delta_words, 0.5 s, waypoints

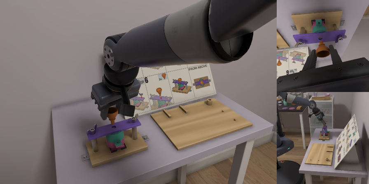R -91 317 486, -26 88 39, -81 1 -58, 37. Camera 450, -2 47 88, 100 5 0

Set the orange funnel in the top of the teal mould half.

R right 1 down 5 near 1 tipaway 0 close 6
